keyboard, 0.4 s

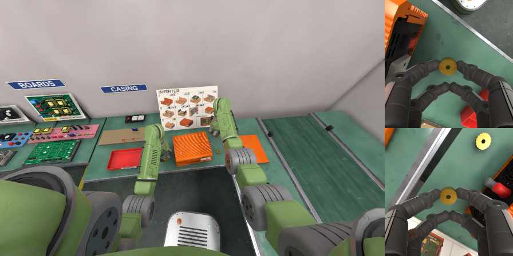R 155 708 510, 0 100 0, -70 0 -72, 19, tips 18 -18 146, 18 17 147, -18 6 142, -18 -6 142. L -176 737 351, 0 100 -1, -77 0 -63, 20, tips 18 17 147, 18 -19 147, -18 -5 143, -18 8 143. Base. Head 7 52. Camera 1602, 0 79 62, 100 0 0

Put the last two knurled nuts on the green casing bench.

R> d3 f36 w2 e40 x15 index -1 1 -1 L> a2 f21 e5 x16 thumb 0 1 1 index -1 -2 1 middle 0 -2 1 ring 0 2 1
